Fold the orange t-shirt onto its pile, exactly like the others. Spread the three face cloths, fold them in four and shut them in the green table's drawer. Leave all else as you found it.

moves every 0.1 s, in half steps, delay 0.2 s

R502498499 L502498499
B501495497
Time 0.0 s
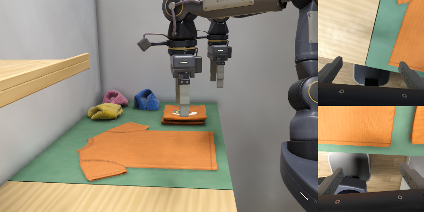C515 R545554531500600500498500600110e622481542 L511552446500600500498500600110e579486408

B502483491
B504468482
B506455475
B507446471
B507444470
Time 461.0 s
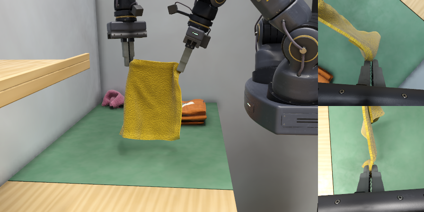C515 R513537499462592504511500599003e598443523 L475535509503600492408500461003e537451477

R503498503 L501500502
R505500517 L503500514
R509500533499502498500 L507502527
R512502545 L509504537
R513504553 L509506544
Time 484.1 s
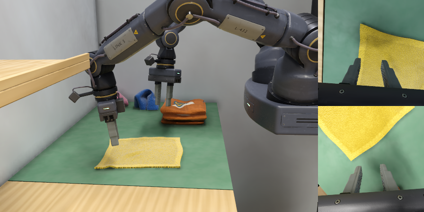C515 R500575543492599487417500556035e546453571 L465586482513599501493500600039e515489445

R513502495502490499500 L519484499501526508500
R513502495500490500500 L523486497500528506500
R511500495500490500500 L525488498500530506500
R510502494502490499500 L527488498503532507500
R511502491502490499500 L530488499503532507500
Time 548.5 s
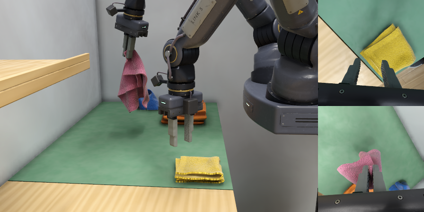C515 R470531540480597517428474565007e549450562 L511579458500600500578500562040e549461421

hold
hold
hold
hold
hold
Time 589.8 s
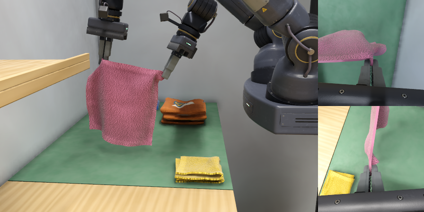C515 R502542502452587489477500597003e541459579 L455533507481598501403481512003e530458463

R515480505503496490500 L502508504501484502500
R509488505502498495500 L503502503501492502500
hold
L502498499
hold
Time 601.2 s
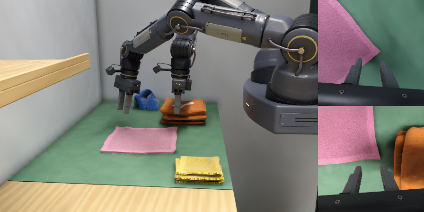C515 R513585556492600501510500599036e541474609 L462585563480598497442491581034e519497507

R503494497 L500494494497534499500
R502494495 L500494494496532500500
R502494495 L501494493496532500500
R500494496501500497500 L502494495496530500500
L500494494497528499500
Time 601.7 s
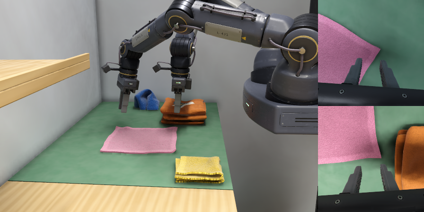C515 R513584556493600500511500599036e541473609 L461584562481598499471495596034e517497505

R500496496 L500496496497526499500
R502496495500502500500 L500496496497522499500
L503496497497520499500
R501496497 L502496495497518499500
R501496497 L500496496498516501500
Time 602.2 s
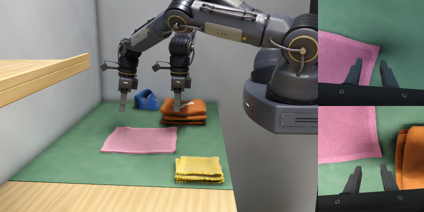C515 R513583555494600501512500599036e541473609 L461583561482598501496499600034e517496502

L501496497498512501500
hold
hold
hold
R499514503497498499500 L500514500499500498500
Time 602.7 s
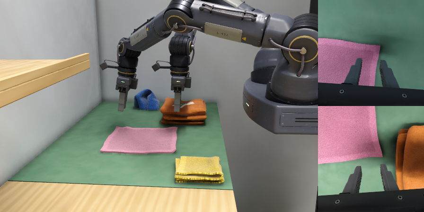C515 R513582555494600501512500599036e541473609 L461582560483598501508500600034e516496502

R496532506497498497500 L498532501496502495500
R495548509496496495500 L497548503495502493500
R494554511494496496500 L495552504495502493500
R494556513494496496500 L495554504493504494500
R494552511494496496500 L498550505493504494500
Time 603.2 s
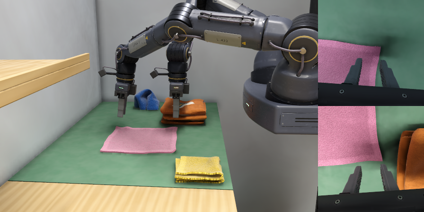C515 R512590556497600498510502600036e539478610 L460590561486599499509503600034e516503505

R495544509495496498500 L499544503496502495500
R497532508497498497500 L498532501497500497500
R499516503497498499500 L499516498
L504504498
hold
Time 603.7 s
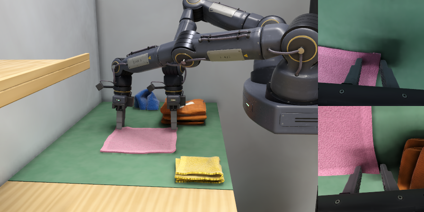C515 R510602559500600493507507600036e536489614 L459602562491599494512507599034e522523516

hold
hold
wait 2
L505498496
hold
hold
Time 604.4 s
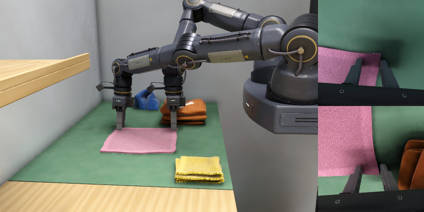C515 R510602559500600493506507600036e536489614 L459602562491599494511507599034e523525517

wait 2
R501502497 L503500497
R503504497 L503502497
R503504497
R502504499 L505502496
R502504499
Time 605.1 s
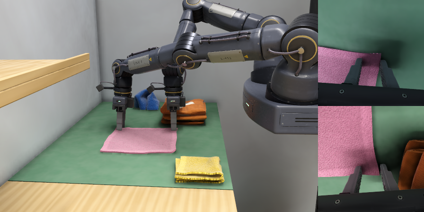C515 R510602559500600493507507600036e536490614 L459602562491599494511507599034e522524516

R502506499 L503502497
L503504497
R501504497500500500495 L503504497500502500497
L504504494
R502504495500500500490 L503504492500500500491
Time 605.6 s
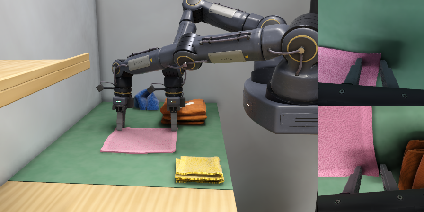C515 R510603559500600493506507600036e536490614 L459602562491599494511507599034e523525517

R501504493
R501504491500500500490 L503504492500500500495
R502504495500500500494 L503504490
R501504493500500500490 L503504490498500501495
L503504490
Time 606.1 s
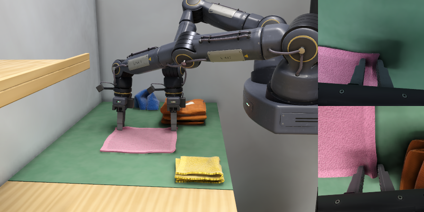C515 R510603558500600493507507600026e535490613 L459602562491599495512506599021e521523515

R501502493502500499490 L503504490500500500494
R502504495502500499490 L502504488
R502504495500500500492 L503504490500500500497
R502504495 L503504490
R502504495
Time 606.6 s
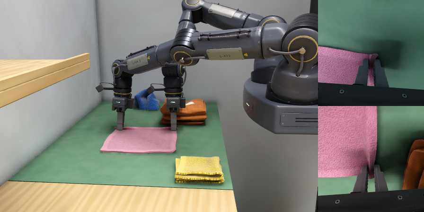C515 R510603557500600493507507600012e535490612 L459602560491599495512506599010e520521513

R501504493502500499500 L503504490
R501504493 L503504490
hold
hold
R503504497
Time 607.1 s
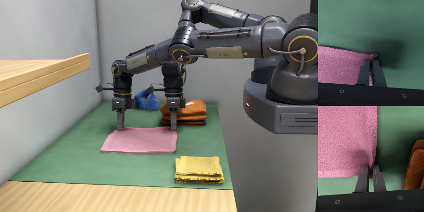C515 R510603556500600493507507600008e534490612 L459603559491599495512506599006e519520512

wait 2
R502488488502500499500 L501488487
R502470478504500500500 L502472478502500499500
R501458470506500500500 L499458470
R501454470506500500495 L501452470504500500500
R499456470506500500500 L501454470506500500500
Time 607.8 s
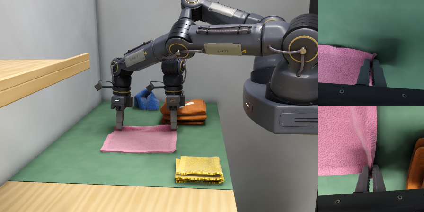C515 R510599553500600495507505600007e534488610 L458599556491600496512505599005e517515508

R499460466508500499500 L500460468508500499500
R498464462508500499500 L498464464508500499500
R499468460509500501500 L498466464508500499500
R499470460509500501500 L499468461510500498500
R500470457510500498500 L500470457510500498500
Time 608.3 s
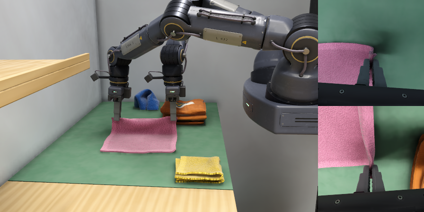C515 R509588544501600502507498600004e532482602 L458588548491600502512500599005e513501496

R498478453510500498500 L499476455510500498500
R498486453511500500500 L498484458510500498500
R498498453511500500500 L497496456510500498500
R498506451511502500500 L498506451510500498500
R498514453511502500500 L498512453510500498500e494512442
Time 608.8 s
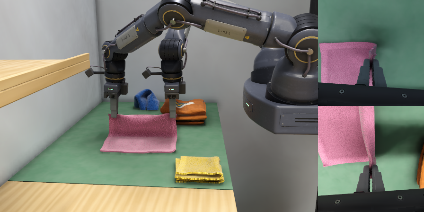C515 R508583533501599511507489599004e529480589 L457583537493599511512490599005e512492481

R499518455511500500500 L499516455510500498500e495514446
R500522457511500500500 L498522458510500498500e498516451
R499526460509500501500 L499526461509500501500
R499530460509500501500 L499530461508500499500
R499532460509500501500 L499530460508500499500
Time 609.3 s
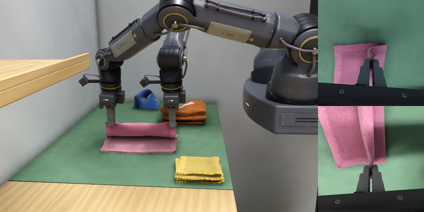C515 R508587520502598520508480598004e524485573 L456587525494598520512481597005e511494467

R499530460508500499500 L498530462510500498500
R499526466508500499500 L500526468508500499500
R501516480 L500516478
R502504495 L502504495503500501500
hold
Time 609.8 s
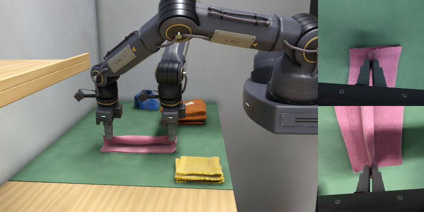C515 R507596510503596527508473596004e523494558 L455595515495596527511474596005e510499456

L503498501
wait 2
R501498502 L501498502
L500498504
R502498504
hold
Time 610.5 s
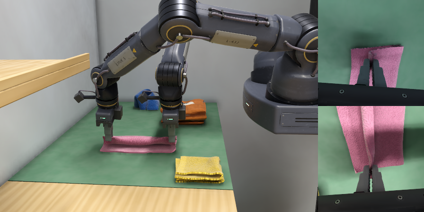C515 R507596510503596527508473596004e523495557 L455595515495596528511473596005e511500455

hold
hold
R502504499 L502502499
R503508497 L504506498
R502510495503500501500 L503510497
R502510495 L503510497
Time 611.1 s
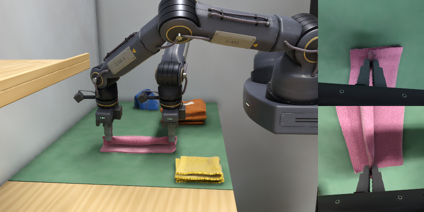C515 R507596510503596527508473596004e523495557 L455595515495596528512473596005e510500456

R503508497 L500508496
R503504497500500500509 L501504497500500500497
L502500499
R502500499500500500510 L504498498500500500505
R502500499500500500504
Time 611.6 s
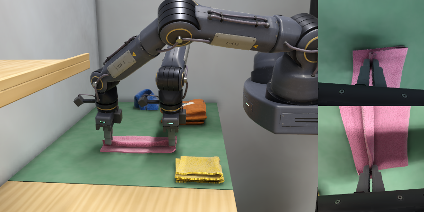C515 R507598509502596528508472596004e523497554 L455598514495596528512473596005e510502455

R502498499498500501504 L502498499498500501515
R502498499
R502498499498500501513 L500496500498500501519
R502498499
R502496499498500501508 L502498499498498501507
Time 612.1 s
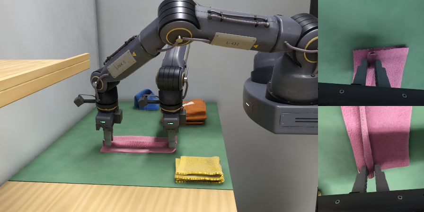C515 R507598508502596527508473596014e522497554 L455598514495596527512474596019e510501455

L504498498
R502498499498500501503 L502496499498500501503
R502498499496500502500 L501496497
R501494497496500500500 L501494497496502502500
R501490497494500500500 L503490497494502500500
